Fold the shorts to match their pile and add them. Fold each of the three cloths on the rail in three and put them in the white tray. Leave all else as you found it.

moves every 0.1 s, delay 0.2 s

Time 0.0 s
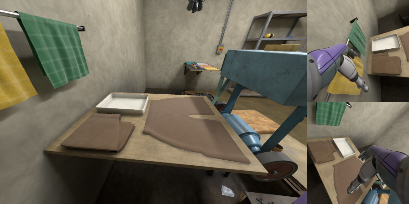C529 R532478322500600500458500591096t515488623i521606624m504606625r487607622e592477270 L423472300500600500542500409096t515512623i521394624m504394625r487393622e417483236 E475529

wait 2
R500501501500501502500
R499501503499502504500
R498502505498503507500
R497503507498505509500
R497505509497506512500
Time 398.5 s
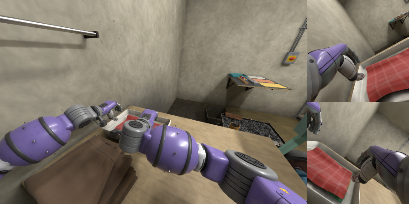C526 R496580353515584553523445581038t515520624i521573625m504574625r487574622e556568286 L451580373515584552477554419038t515480625i521427625m504427625r487426621e394566269 E507526

hold
hold
R500500499
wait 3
R502495500501499500500t500494500i500506500m500506500r500506500 L501494500501500500500t500505500i500495500m500495500r500495500e498496500
R504488500503498499500t500489500i500512500m500512500r500511500 L501487499502500499500t500511500i500489500m500489500r500489500e498495500
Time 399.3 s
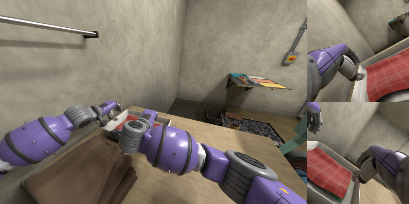C526 R496580353515584553523445581038t515520624i521573625m504574625r487574622e555568286 L451580373515584552477554419038t515480625i521427625m504427625r487426621e394566269 E507526

R507481499505497499500t500484500i500516500m500516500r500514500 L501479499504499499500t500515500i500485500m500485500r500485500e498495500
R510477498506496499500r500511500 L502475499505499499500t500513500i500488500m500488500r500488500
R513476498507495498500i500506500e521489501 L502474499506499498500m500493500
R515476497508494498500t500500501i500499500m500499500r500501500 L502474499506499498500t500501500i500499500m500499500r500499500
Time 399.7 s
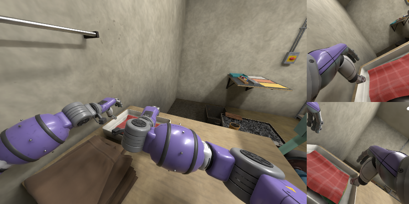C526 R499574353514581557519441578065t515507624i521587625m504587625r487587622e558566287 L451574373515581556478558421063t515492625i521414626m504414626r487413622e394564269 E507526

R516480497507495499500t500496500i500504500m500504500r500504500 L502477499505499498500t500505500i500495500m500495500r500495500
R517483497507496499500t500491500i500509500m500509500r500510500 L503478499506499499500t500510500i500490500m500490500r500490500
R518485496507496499500t500485499i500515500m500515500r500515500 L503480499506499499500t500515499i500489500m500485500r500485500
R521486495507496499500t500488499i500511499m500512500r500510499 L503481499506499499500t500511498i500492499m500488499
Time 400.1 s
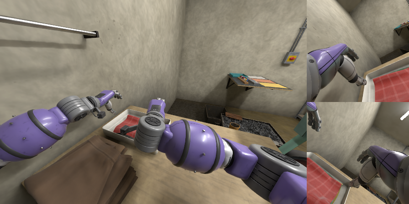C526 R505564352511574567512433573075t515502625i521592625m504592625r487592622e568562286 L452563373516576563481565426076t515499625i521407626m504408626r487407622e393563269 E507526

R523486494507496499500i500506499r500507499e530495489 L503482499506499498500i500494498r500494500
R524487494507496500500i500502500e530494488 L502483499505499498500i500497499m500498500
R525488494507496500500t500499500r500502500e532496485 L502484499505499499500
R527490493507496499500e532497482 L503484499506499499500
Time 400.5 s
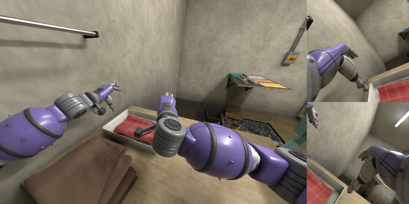C526 R514558350508566575507425566096t515489623i521605624m504606626r487606621e580561283 L453555373517570569483571432096t515512623i521399626m504394625r487394622e394564269 E507526

R529491492507496499500e533497478 L503485499506499499500
R530493492507496500500e533498475 L502488498506499499500
R531494491507497500500e533498472 L501489498506498498500
R529496491506497499500e530497472 L502492499505499498500
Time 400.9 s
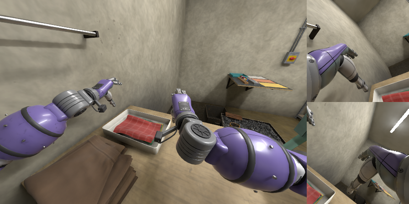C526 R525553347503558581503418558096t515488623i521604625m504606625r487607621e594559275 L454548373517564575485577438096t515512623i521395624m504394625r487393622e395564270 E507526

R524498493505497499500e524497475 L502494500504499499500
R518500495503498500500 L501497500503499500500
R510500498502499500500 L500498500
hold
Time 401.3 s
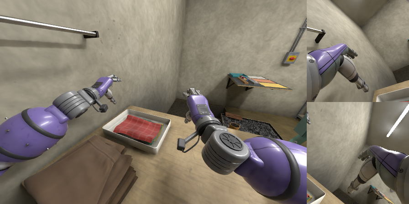C526 R537551344500551586500414551096t515488623i521604625m504606625r487607621e606558264 L455544372517558580488581443096t515512623i521395624m504394625r487393622e396567270 E507526

hold
hold
B499500500
B494500500
B484500500
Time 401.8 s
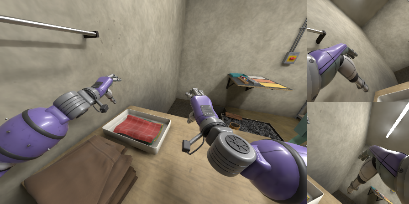C526 R538551344500550587499413550096t515488623i521604625m504606625r487607621e609558261 L455544372516557580488582444096t515512623i521395624m504394625r487393622e396567270 E507526

B471500500
B459500500
B450500500
B443500500
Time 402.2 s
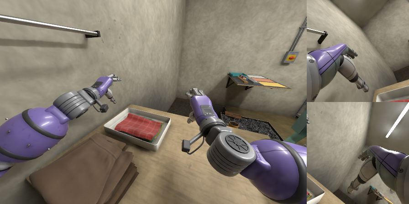C526 R538552343500550586499414550096t515488623i521604625m504606625r487607621e608558260 L455544372516558580488582443096t515512623i521395624m504394625r487393622e396567269 E507526

B439500500
B436500500
B433500500
B435500500
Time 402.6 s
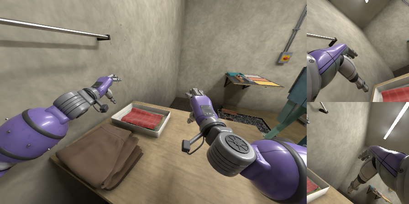C526 R538551344500550587499413550096t515488623i521604625m504606625r487607621e609558261 L455544372516557580488582444096t515512623i521395624m504394625r487393622e396567270 E507526

B439500500
B445500500
B452500500
B461500500
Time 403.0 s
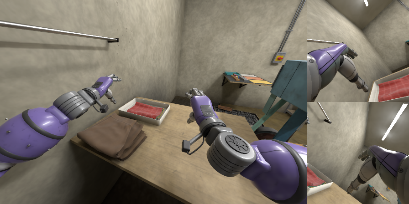C526 R538551344500550587499413550096t515488623i521604625m504606625r487607621e609558261 L455544372516557580488582444096t515512623i521395624m504394625r487393622e396567271 E507526

B473500500
B485500500
hold
hold
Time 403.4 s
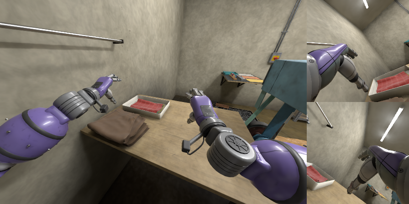C525 R538551344500550587499413550096t515488623i521604625m504606625r487607621e609558262 L455543372516557580488582444096t515512623i521395624m504394625r487393622e396567271 E507526

hold
hold
hold
hold
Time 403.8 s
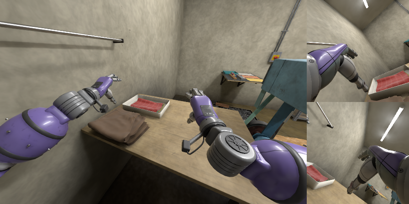C526 R538552344500550587499413550096t515488623i521604625m504606625r487607621e609558261 L455544372516558580488582444096t515512623i521395624m504394625r487393622e396567270 E507526

hold
hold
hold
hold
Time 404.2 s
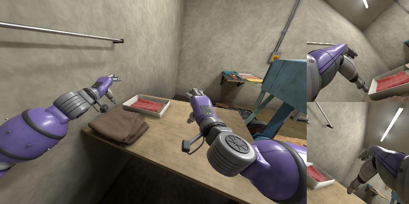C526 R538551344500550587499413550096t515488623i521604625m504606625r487607621e609558261 L455544372516557580488582444096t515512623i521395624m504394625r487393622e396567270 E507526

hold
hold
hold
hold
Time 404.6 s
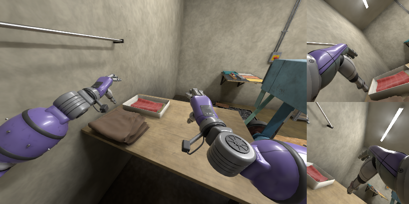C526 R538551344500550587499413550096t515488623i521604625m504606625r487607621e609558261 L455544372516557580488582444096t515512623i521395624m504394625r487393622e396567270 E507526

hold
hold
hold
hold
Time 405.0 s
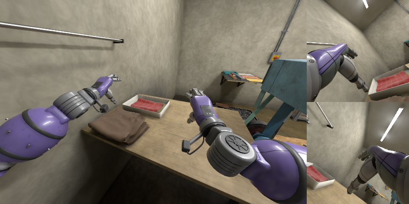C526 R538551344500550587499413550096t515488623i521604625m504606625r487607621e609558261 L455544372516557580488582444096t515512623i521395624m504394625r487393622e396567270 E507526

done
